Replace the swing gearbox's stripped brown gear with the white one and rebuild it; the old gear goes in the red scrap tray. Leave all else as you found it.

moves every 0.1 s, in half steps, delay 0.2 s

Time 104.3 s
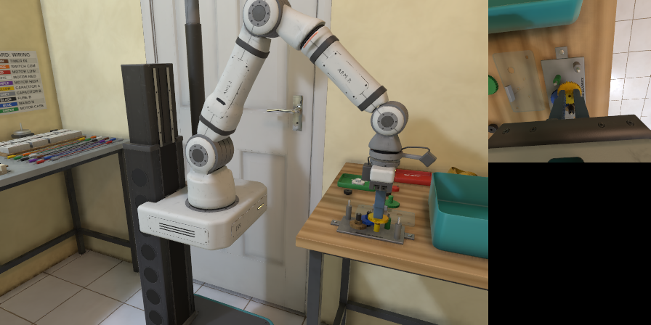C517 R578589435500600500457500410013e513475471

R518482586
R523496604
R524498607
R522502610
R522508608
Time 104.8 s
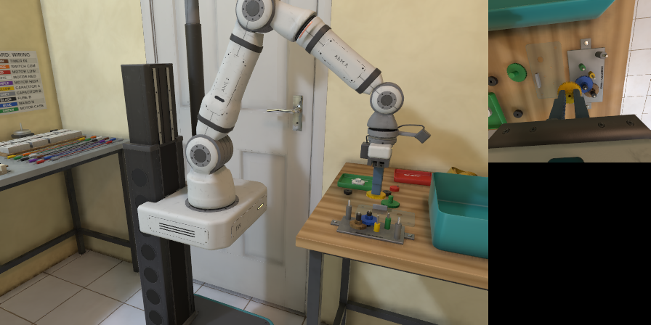C517 R583583454500600500457500410013e511473481

R522530600
R518554586
R513568557
R506570530
R503556510
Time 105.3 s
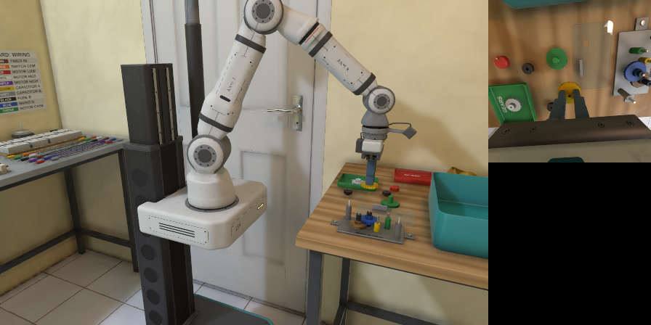C517 R588591480500600500457500410013e518476488

R501536502
R499516498
hold
R500500500
hold
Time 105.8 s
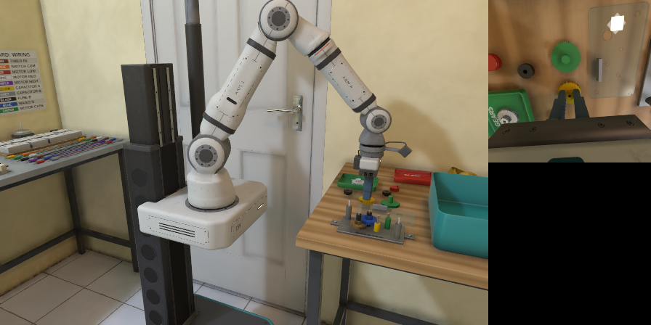C517 R589601482500600500457500410013e523478488

R500500500500500500510
hold
hold
hold
hold
hold
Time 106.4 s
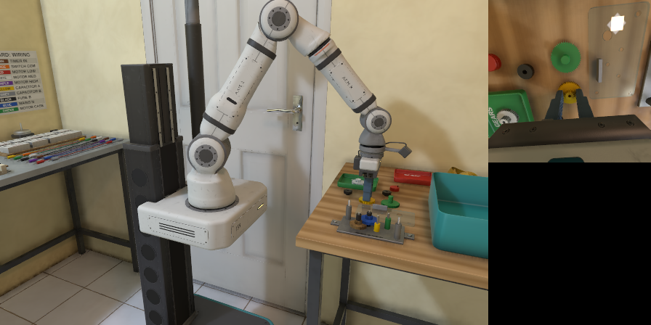C517 R589601482500600500457500410023e524478488

R500496500
R500478500
R498456494
R492436477
R484432455
R478446431
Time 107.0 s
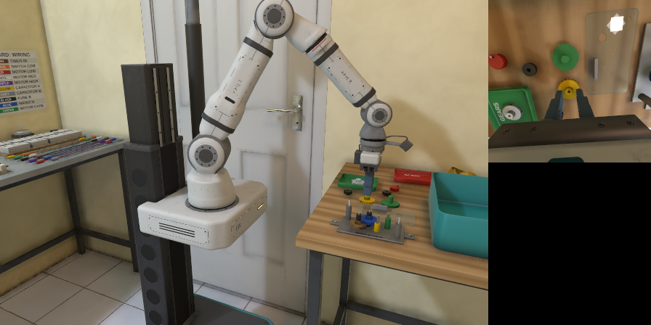C517 R588593480500600500457500410023e518476487

R474468416
R470486407
R469496405
R469500405
R471504411
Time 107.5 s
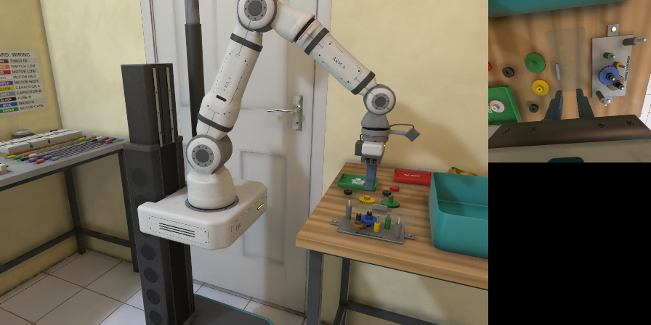C517 R581585458500600501457501410023e510473481

R475518428
R483532451
R492538475
R497534490
R499532498
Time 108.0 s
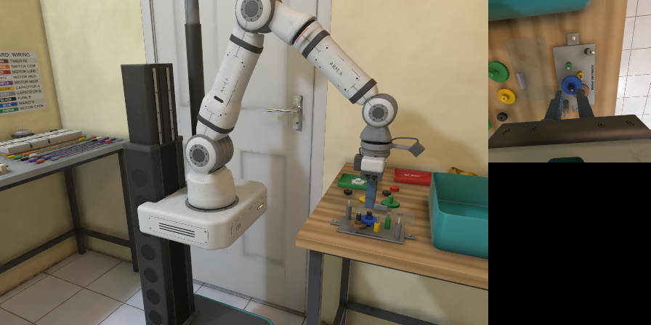C517 R576591442500600501457501410023e512474474

R500530500
R501520502
hold
hold
hold
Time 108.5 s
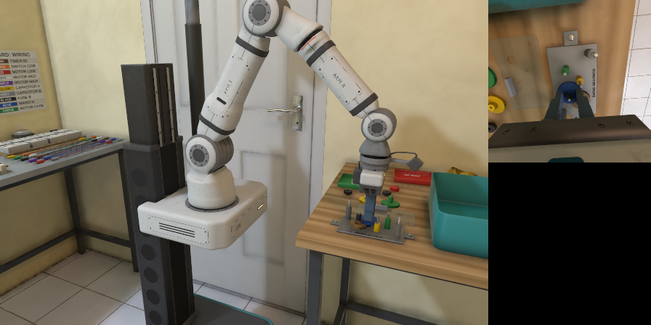C517 R576597442500600500457500410023e515476472

hold
R500498500500500500476
hold
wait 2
R500498500
R500484500
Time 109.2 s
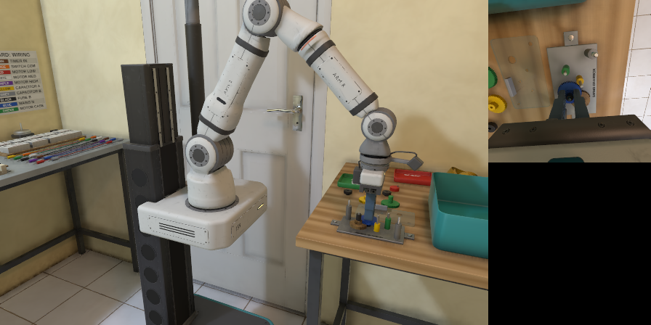C517 R576596442500600500457500410013e515476472

R500466500
R498454501
R499450502
R499456513
R498464525
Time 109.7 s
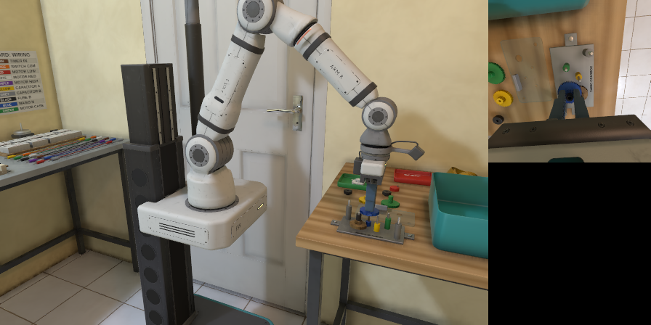C517 R575588442500600500457500410013e510474474

R497478544
R495490559
R493498570
R492500574
R493502576
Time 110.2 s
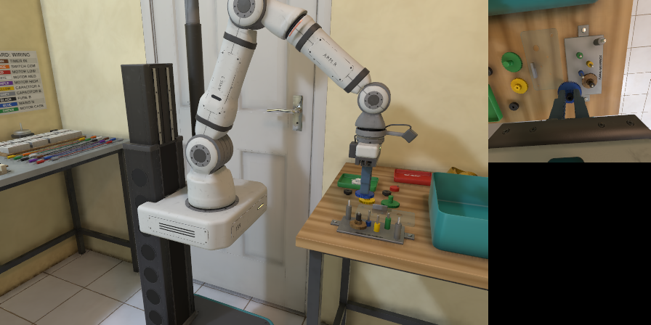C517 R575583454500600500457500410013e505471481

R493504576
R494514572
R493528568
R496544555
R496554540
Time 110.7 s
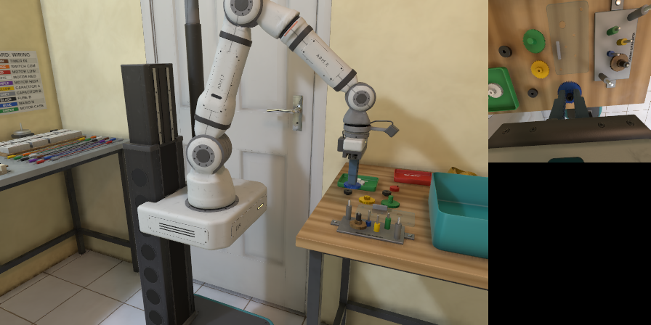C517 R573586473500600500457500410013e503470487

R498556523
R499550511
R499538504
R499528502
R500514500
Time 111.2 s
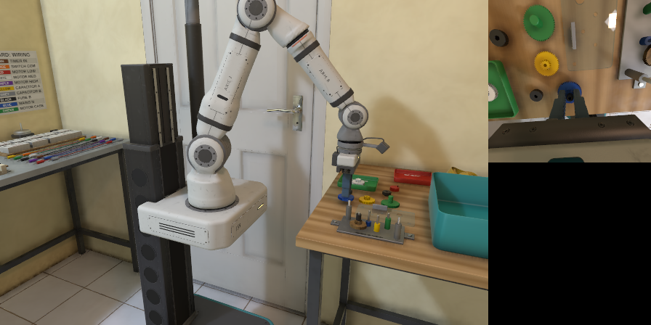C517 R572599480500600501457500410013e511472487

hold
hold
hold
R500500500500502500510
R500500500500502500509
hold
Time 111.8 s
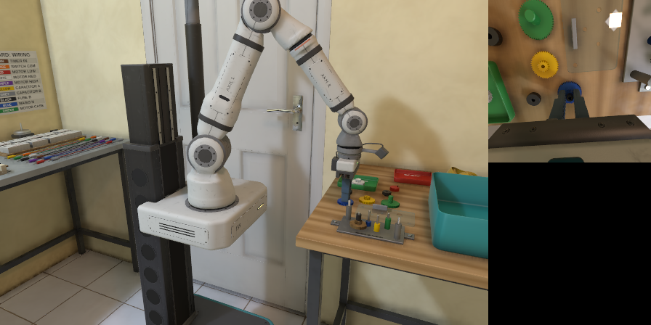C517 R572601480500600501456500410015e513473487

hold
R500490500
R500470500
R498450492
R498434478
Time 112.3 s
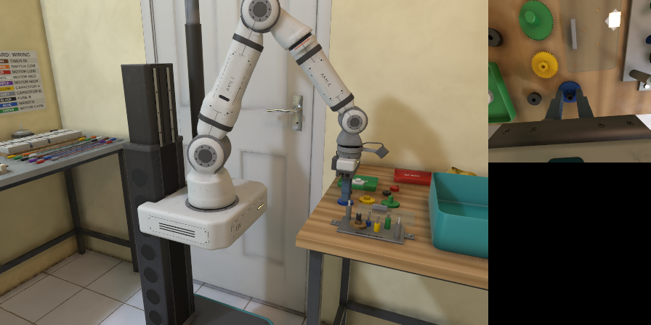C517 R573599480500600501456500410022e511472487

R496438453
R493454427
R491474409
R491490401
R491498401
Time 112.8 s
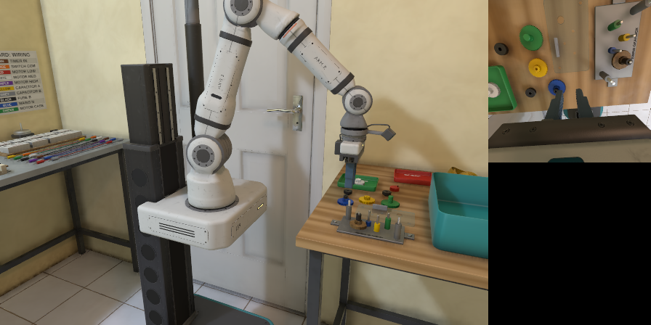C517 R571585465500600501456501410022e502469484

R491502401
R491508411
R493522432
R497534455
R499538480
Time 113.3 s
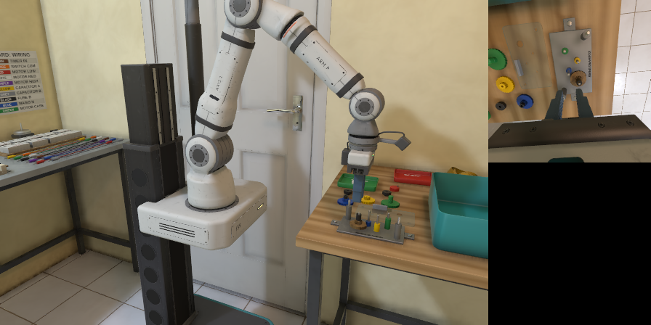C517 R569587442500600501456501410022e505472476

R499536496
R499532502
R500524500
R500512500
hold
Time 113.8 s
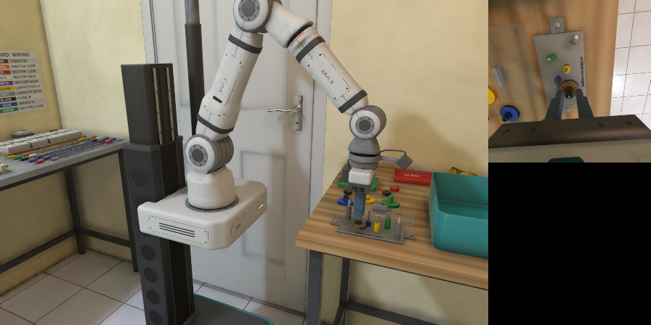C517 R568596439500600500456500410022e510474472

hold
hold
R500498500500500500478
hold
R500500500
hold
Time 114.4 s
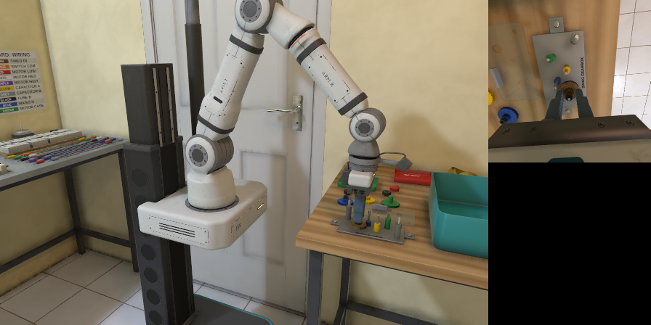C517 R568596439500600500456500410021e510474472

hold
hold
R500490500
R500474500500498500500
R499456502
R499446511
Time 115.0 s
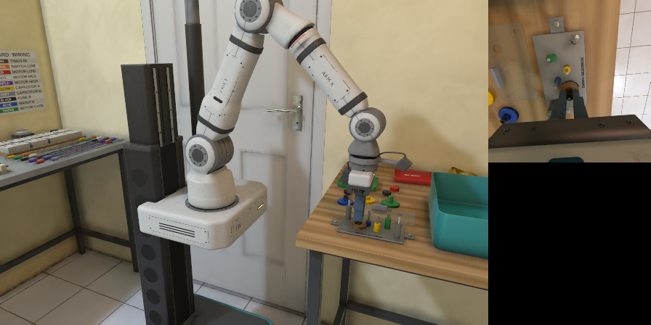C517 R568595439500600500456500410011e509474473

R498454532
R494472564
R492490587
R490498598
R490520587
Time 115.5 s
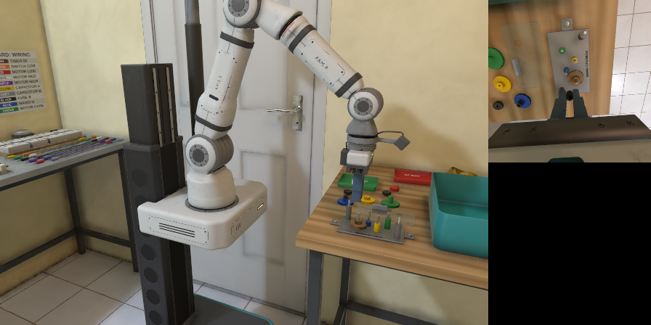C517 R567585449500600500457500410011e501470481

R492548566
R496568538
R498570517
R499558504
R500540500
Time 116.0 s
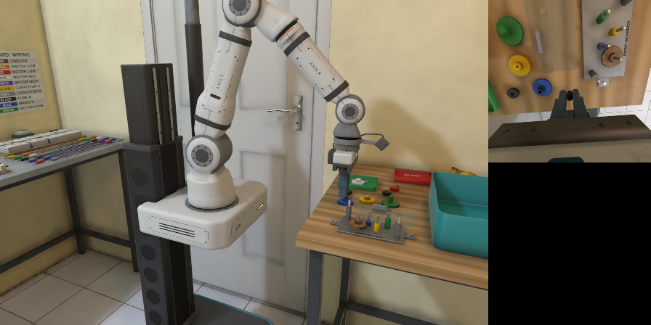C517 R566595466500600500457500410011e506471483

R499522498
R499508498
R500502500
hold
hold
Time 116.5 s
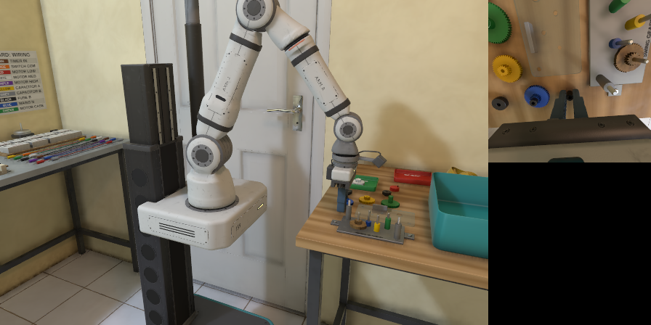C517 R566603466500600500457500410011e510473482

R500502500500500500513
hold
hold
hold
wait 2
R500486500
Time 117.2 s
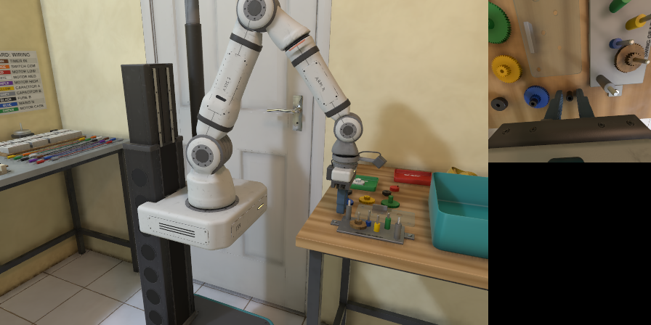C517 R566603466500600500457500410024e511473482

R500466500
R500444500
R500428500
R501428489
R502448468
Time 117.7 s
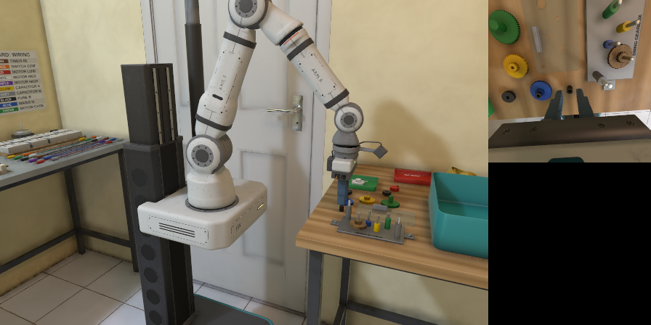C517 R566593466500600500457500410024e502470484

R506472443
R509490417
R511502406
R509508407
R508518428
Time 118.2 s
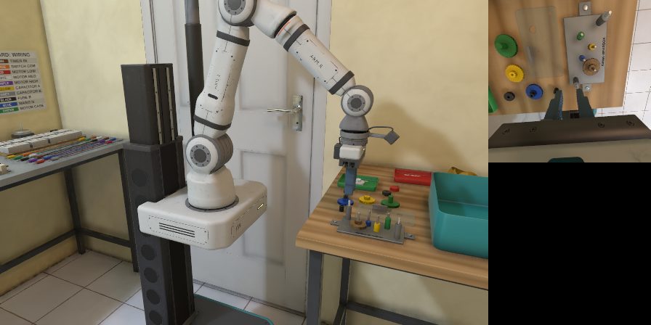C517 R567585450500600501457501410024e502470480

R503534458
R502542483
R501540496
R500536500
R499534502
